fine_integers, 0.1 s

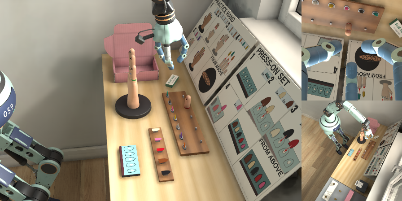R 597 91 214, 19 7 -98, 10 99 9, 33, tips 0 -24 146, 21 12 146, -21 12 146. Camera 586 -786 747, -5 78 -62, 100 8 2
59679,9121,21434,1575,29493,1217,3255,0,-2429,14623,2094,1189,14617,-2129,1205,14608

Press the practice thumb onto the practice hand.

61187,9485,18895,3890,29039,1473,3262,0,-2514,14641,2081,1190,14621,-2141,1203,14604
